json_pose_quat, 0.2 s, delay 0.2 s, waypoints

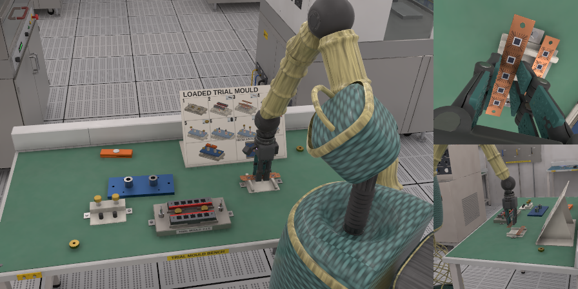R 581 -400 72, 1 0 -100, 81 -58 1, 24. Base. Camera -223 731 1122, 56 -61 -56, -73 -69 3
{"arm": {"position": [0.581, -0.400, 0.072], "rotation": [0.001, 0.889, 0.457, 0.004], "gripper": 0.024}, "base": [0.000, 0.000, 0.000]}

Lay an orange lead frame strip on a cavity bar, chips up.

{"arm": {"position": [0.612, -0.316, 0.102], "rotation": [0.000, 0.889, 0.457, 0.003], "gripper": 0.019}, "base": [0.000, 0.000, 0.001]}
